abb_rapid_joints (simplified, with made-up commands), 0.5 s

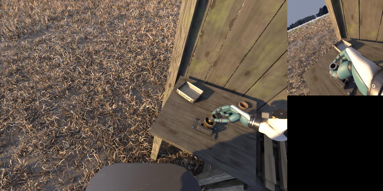R joints -16 67 92 131 -40 -13, 398 -373 156, 6 82 -57, 100 -7 0, 14, tips 15 26 124, 15 66 125, 7 44 67, -10 40 59, -21 40 53. Torso joints 441. Base. Camera 67 -6 738, 63 1 -78, 1 -100 0
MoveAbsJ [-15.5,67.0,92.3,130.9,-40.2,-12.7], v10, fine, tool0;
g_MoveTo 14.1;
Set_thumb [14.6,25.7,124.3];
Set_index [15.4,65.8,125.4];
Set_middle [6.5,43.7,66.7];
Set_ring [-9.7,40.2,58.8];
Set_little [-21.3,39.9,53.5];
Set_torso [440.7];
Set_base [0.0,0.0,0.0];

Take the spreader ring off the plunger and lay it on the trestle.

MoveAbsJ [-13.8,66.1,82.4,134.0,-35.9,-13.4], v150, fine, tool0;
g_MoveTo 0.0;
Set_thumb [16.3,39.4,121.2];
Set_index [17.4,50.9,121.2];
Set_middle [6.6,44.7,62.9];
Set_ring [-9.7,41.0,57.2];
Set_little [-21.3,40.9,51.5];
Set_base [-0.1,-0.1,0.0];
